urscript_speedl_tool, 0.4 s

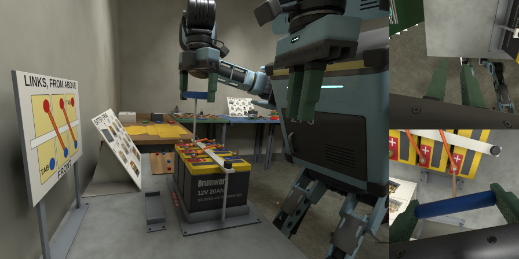R 5 6 517, 0 100 0, 69 0 -72, 99. L 169 19 292, 0 100 1, -11 -1 99, 20. Base. Camera 352, 1 19 98, 100 -5 0

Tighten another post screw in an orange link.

speedl(in_tool([-0.001, 0.006, 0.007, 0.00, 0.00, -0.26]), a=5) # right
rq_move(48) # right
speedl(in_tool([0.000, 0.000, 0.000, 0.00, 0.00, 0.00]), a=5) # left
rq_move(209) # left
set_base([0.000, 0.000, 0.000])
